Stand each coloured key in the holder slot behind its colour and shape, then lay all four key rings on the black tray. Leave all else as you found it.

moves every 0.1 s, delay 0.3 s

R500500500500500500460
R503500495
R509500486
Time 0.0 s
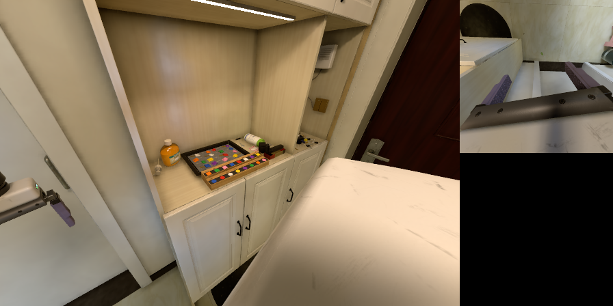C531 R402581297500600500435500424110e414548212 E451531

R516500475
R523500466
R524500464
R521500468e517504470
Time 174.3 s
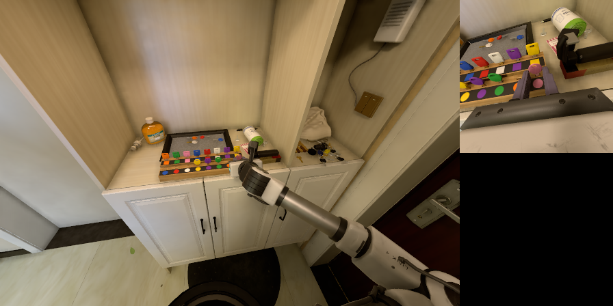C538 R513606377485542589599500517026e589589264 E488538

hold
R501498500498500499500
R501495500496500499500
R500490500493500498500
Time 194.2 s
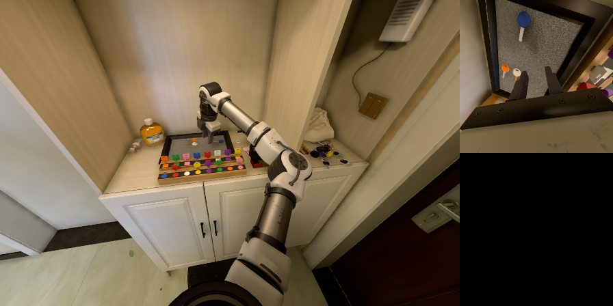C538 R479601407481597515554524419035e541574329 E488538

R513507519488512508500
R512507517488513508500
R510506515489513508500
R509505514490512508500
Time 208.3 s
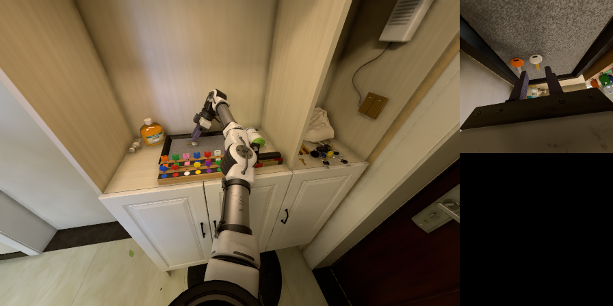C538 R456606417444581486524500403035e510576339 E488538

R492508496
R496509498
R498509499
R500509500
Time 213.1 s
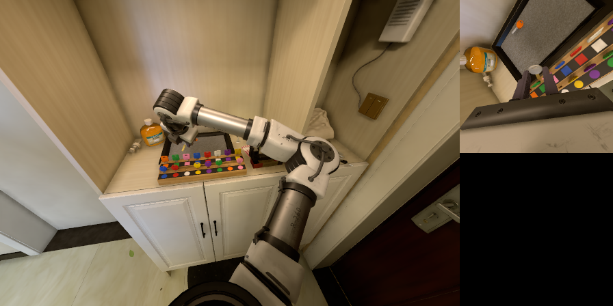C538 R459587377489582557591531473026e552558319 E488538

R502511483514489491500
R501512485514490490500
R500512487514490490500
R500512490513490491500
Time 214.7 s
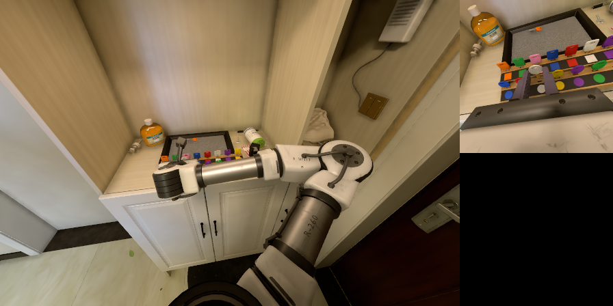C538 R460598363485549586599501517026e559557312 E488538

R500505501
R500507500
R500508500
R500509500
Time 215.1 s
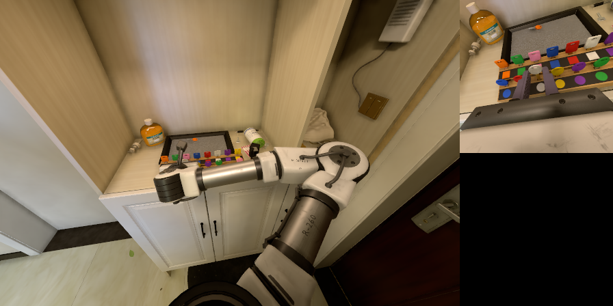C538 R460600363485549586599501517026e559558313 E488538

R500509500
R500507500
R500505500
R500503500
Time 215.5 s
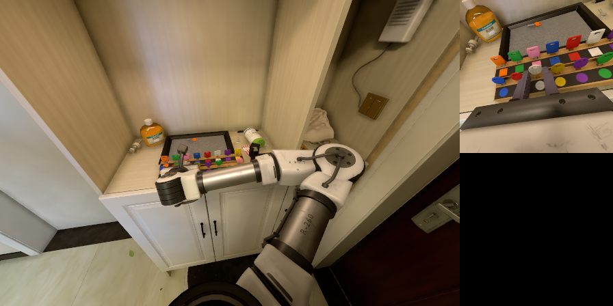C538 R460604363485549586599501517026e559560314 E488538

hold
hold
R500500500500500500510
R500500500500500500509
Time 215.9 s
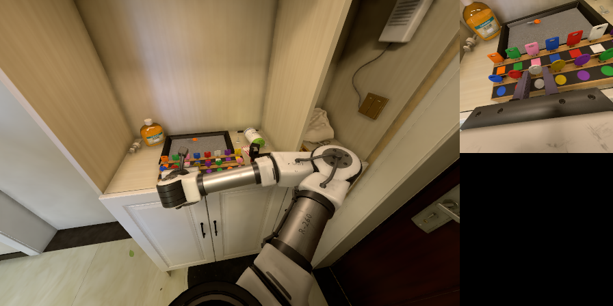C538 R460605363485549586599501517026e559561314 E488538

hold
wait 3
R500499500
R500496500497500500500
R500493500494500499500
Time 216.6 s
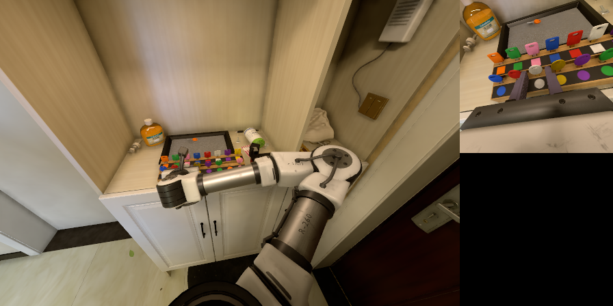C538 R460605363485549586599501517035e559561314 E488538

R500488501490500498500
R500484502487500497500
R500481503484500497500
R500480504482501498500e494482497
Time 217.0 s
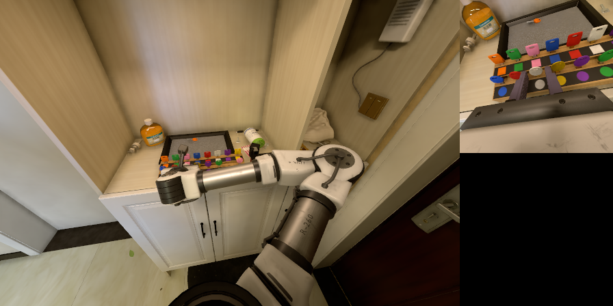C538 R460603363485554583599501517035e559558313 E488538

R499482507483505503500
R498485511486510508500
R498491514487513510500
R498494516487513510500
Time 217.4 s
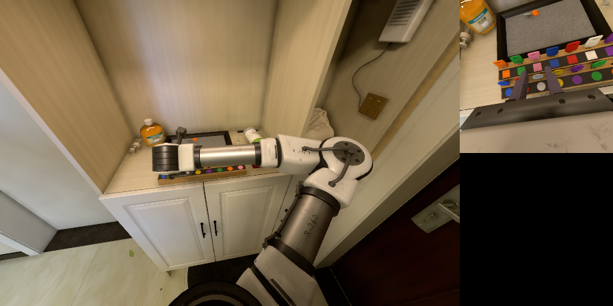C538 R460595365488572569599502515035e557552312 E488538

R498496519488513510500
R498498520488513510500
R498501522488514510500
R498502523488513510500
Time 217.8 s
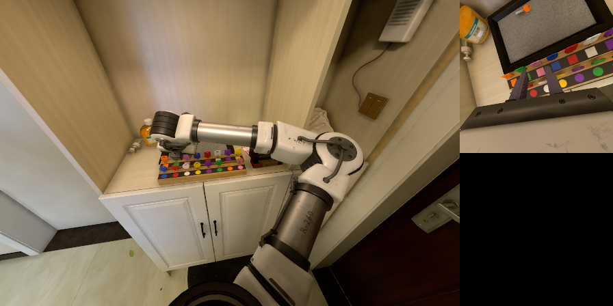C538 R459592370488582556599517496035e553554316 E488538

R498504524488513510500
R498505525488513510500
R498506525488513510500
R498506526488514510500
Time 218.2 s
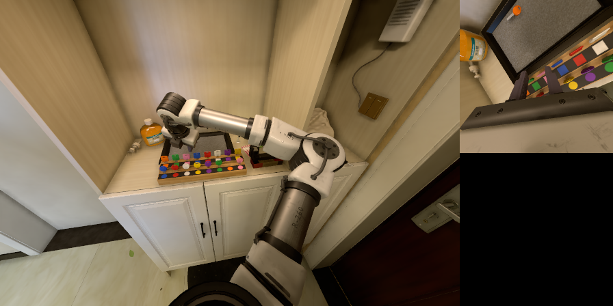C538 R459592379486589543592528474035e549558321 E488538

R498506526488514510500
R497507526488513510500
R498508526488513510500
R498508526488513510500
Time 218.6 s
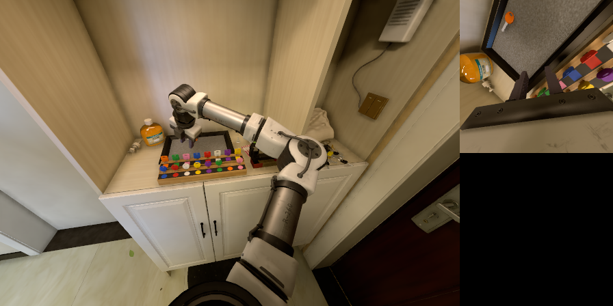C538 R458594390480593530581533451035e543562326 E488538

R498508526489513510500
R497508526489513510500
R498509526488514510500
R498508525488514510500
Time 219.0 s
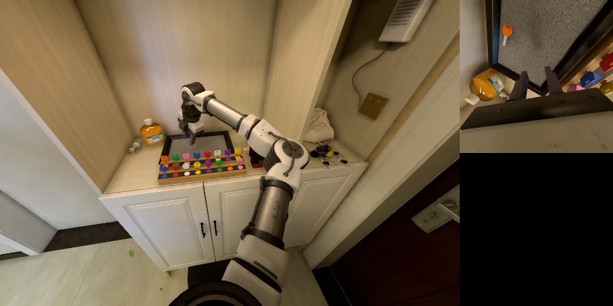C538 R457597401471594518565533432035e536567330 E488538

R498508524488513510500
R497508523488513510500
R498508522488513510500
R498507521489514510500
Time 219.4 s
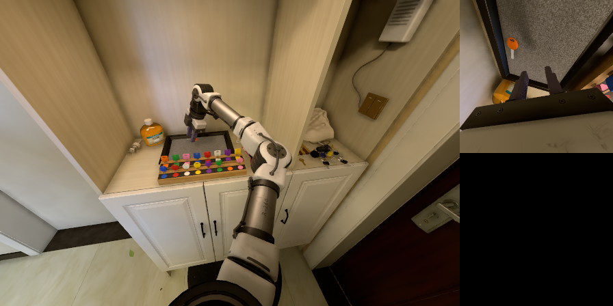C538 R456601411460591508546528415035e527571334 E488538

R498506519489514510500
R498506517488513510500
R499505515489512510500
R499504513490512509500
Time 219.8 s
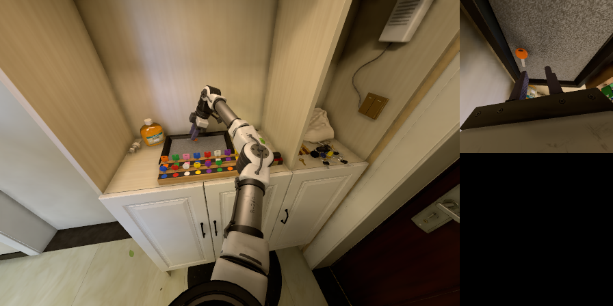C538 R455604420448586502525517405035e517574337 E488538

R499503509492510507500
R499502505494506505500
R500501502497503502500
hold
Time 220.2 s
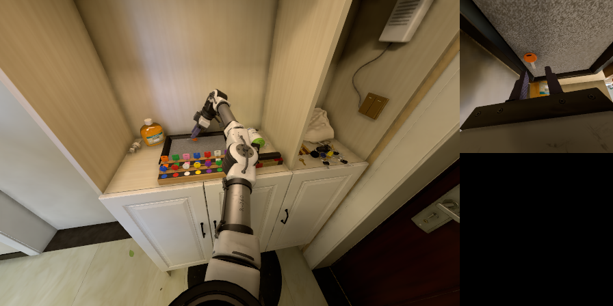C538 R454606426437578498507503400035e508575339 E488538

hold
hold
hold
R500501501500497500500
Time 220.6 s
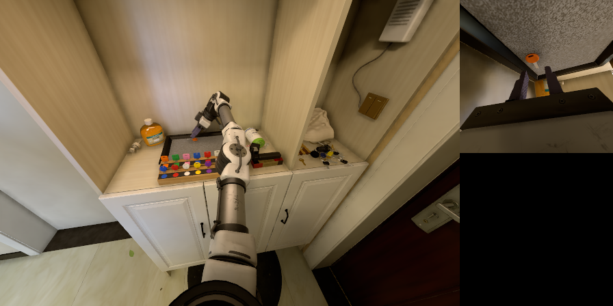C538 R454607426435576498503500400035e506575339 E488538

R500501500e465489499
R498501499500498500500e478494499
hold
hold
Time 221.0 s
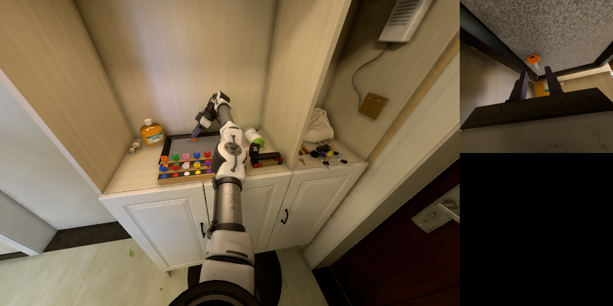C538 R454607426435576496505500400035e498572339 E488538

hold
hold
Re508503501
R500500499 B501500500
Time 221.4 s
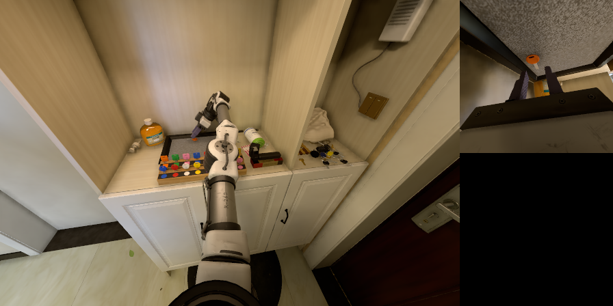C538 R454607426435576496506500400035e497572339 E488538

R501500498 B502500500
R501500497 B503500500
R501500497 B503500500
R500499496 B504500500
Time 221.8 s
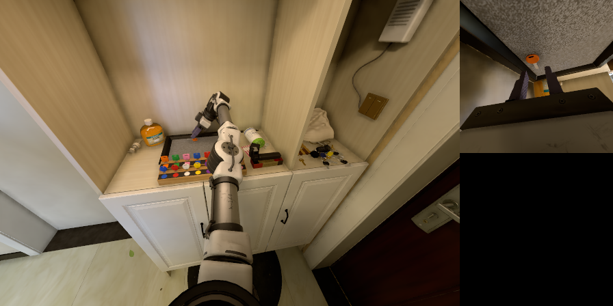C538 R454607426435576496506500400035e502574339 E488538

R500500496 B504500500
R501501496 B504500500
R501501496 B504499500
R501500496 B504499500
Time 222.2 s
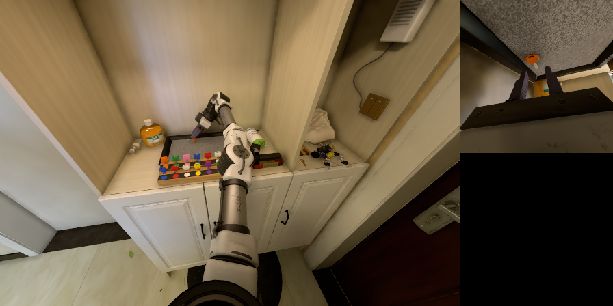C538 R454607424435576496506500400035e509577339 E488538

R501499497 B503500500
R500500498 B502500500
R499500498
hold
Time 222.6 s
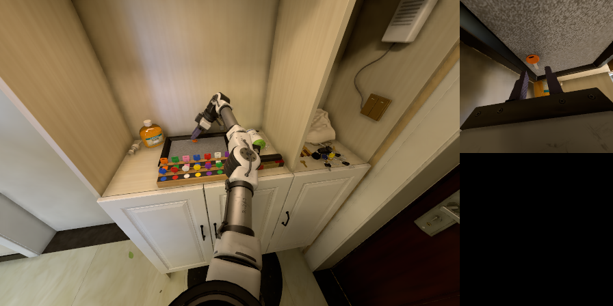C538 R455607423435576496506500400035e513578338 E488538

hold
hold
R500501500
R500505502500499500500
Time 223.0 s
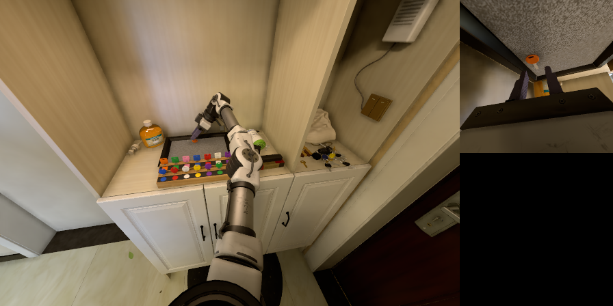C538 R455607423435576496506500400035e514579338 E488538

R501510503500498500500
R500511502500498500500
R500510500
R500507500
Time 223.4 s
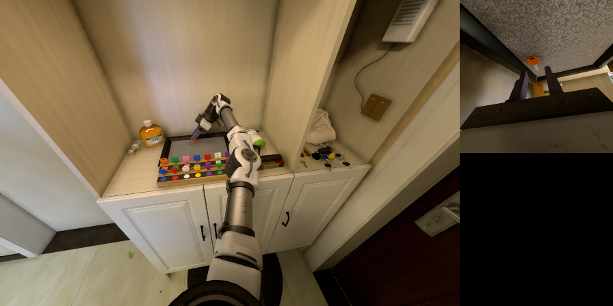C538 R455609423435576495507500400035e512579339 E488538

R501505500
hold
R500501500
hold
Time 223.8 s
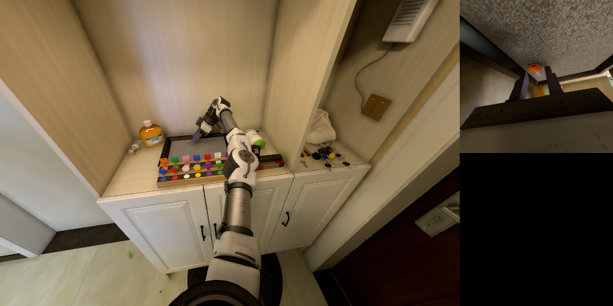C538 R455612423435576495508500400035e511580339 E488538

R500500500500500500466
hold
hold
hold
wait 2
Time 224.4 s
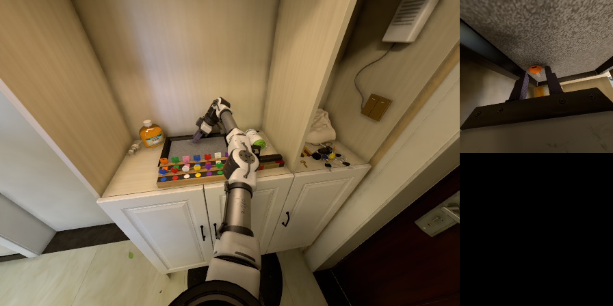C538 R455613423435576495508500400026e512581339 E488538

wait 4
R500501500
hold
hold
R500498499
R500496499
R500492500503498498500
R500490499506496497500
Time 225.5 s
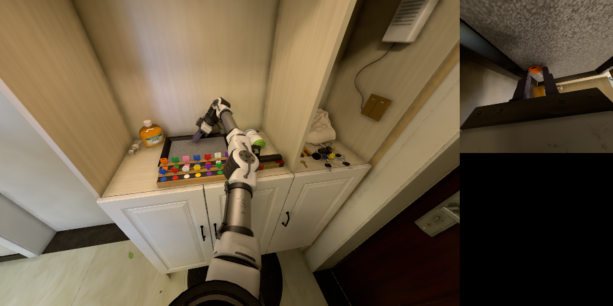C538 R455612423435576495508500400025e512581339 E488538

R503489496509493494500
R507489492511492493500
R510487487513490492500
R512486484513490491500
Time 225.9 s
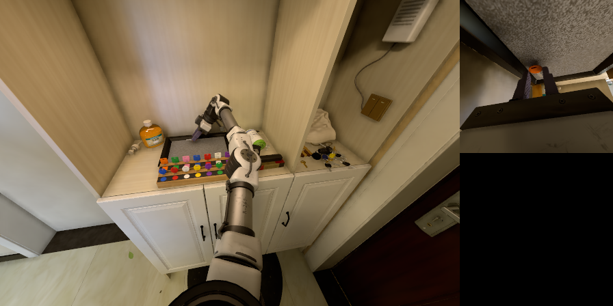C538 R455609422439579497513507401025e515579338 E488538

R514486481514489490500
R515486480514489491500
R517486478514489491500
R518485477514489491500
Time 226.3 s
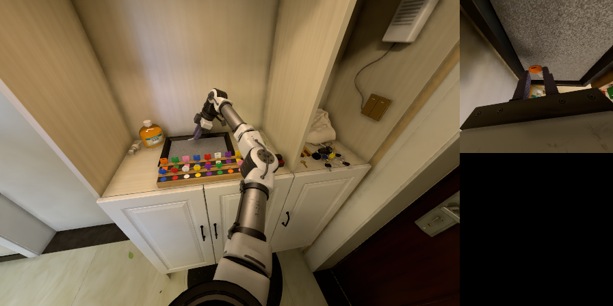C538 R460603416449586505529523407025e528577335 E488538

R519485475514489490500
R520485474514489490500
R521486474514489491500
R521487473514490491500
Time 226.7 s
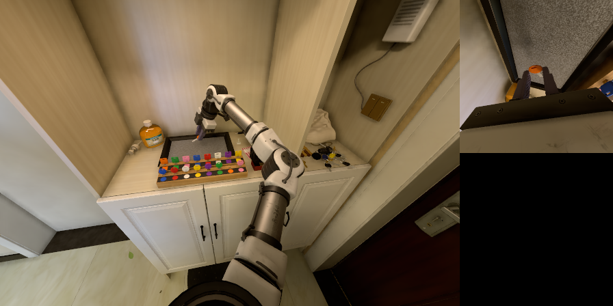C538 R467597407459590517546536419025e543573328 E488538

R522488473513490490500
R522488473513489490500
R522489474514489491500e528498475
R521490474514489491500e528501473
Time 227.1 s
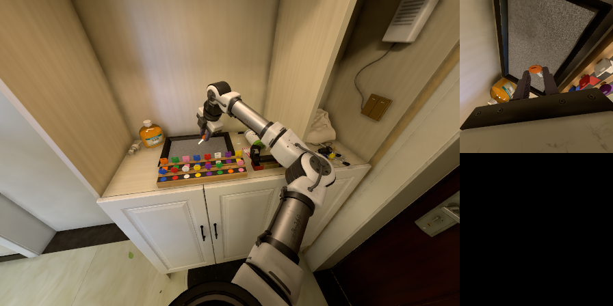C538 R476592396468590530563544435025e556570319 E488538

R521493474514489491500
R521494475514489490500
R521497476514490490500
R520500477514490490500
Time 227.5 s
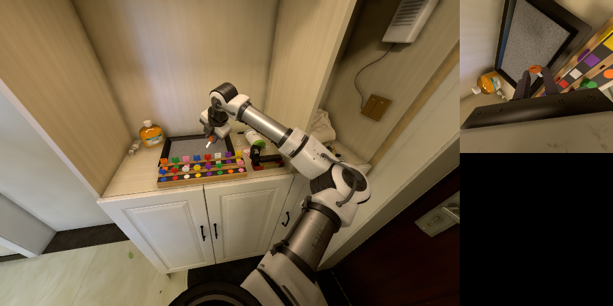C538 R485588385474586544577546456025e567569308 E488538

R519504479514489491500
R518507481514489491500
R516509483514489491500
R515511484514489490500
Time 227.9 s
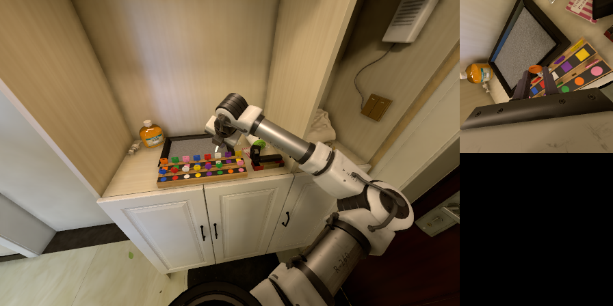C538 R494588376478579557588541477025e577572295 E488538

R513513486514490490500
R511514487514490491500
R509514490513490492500
R508512492512491492500
